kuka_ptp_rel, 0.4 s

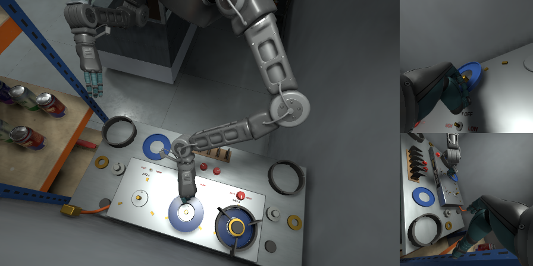R joints -1 10 -21 130 27 -77 -46, 432 -48 294, 41 2 -91, 30 94 15, 96, tips 15 -12 123, 21 106 124, 4 106 125, -13 107 122. L joints 16 64 -57 102 -2 -74 115, 451 467 103, 16 19 -97, -57 -78 -25, 0, tips 17 -39 106, 19 -52 108, 6 -45 62, -10 -43 55. Torso joints 532. Base. Camera 500 552 917, -31 -27 -91, -72 70 4

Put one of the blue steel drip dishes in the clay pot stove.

L: PTP_REL {A1 -12.39, A2 -5.30, A3 16.72, A4 0.00, A5 -4.42, A6 0.56, A7 -7.69}
